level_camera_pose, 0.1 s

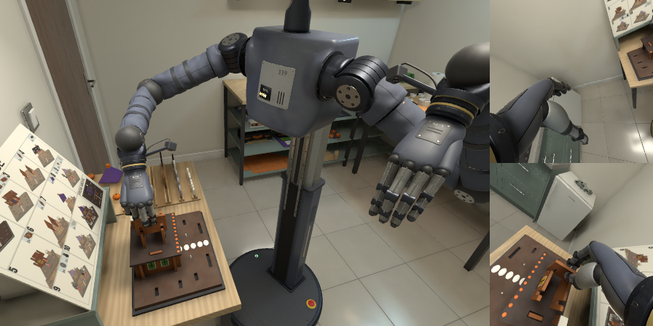R -242 535 545, 2 100 -2, 32 -3 -95, 2, tips 15 38 124, 23 55 126, 6 55 125, -10 42 56, -22 41 51. L 258 284 358, 0 100 0, 74 0 68, 96, tips 15 12 123, 21 -106 124, 4 -106 125, -13 -107 122, -28 -104 102. Base. Camera 731, 2 54 84, 100 -3 0
R439634386502600498532497405002t500500500i500500500m500500500r500500500l500500500 L565571339500600500574500568096t500500500i500500500m500500500r500500500l500500500 B500500500

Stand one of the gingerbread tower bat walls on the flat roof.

R439635386502600497532497405000t501512495i499494497m499494497
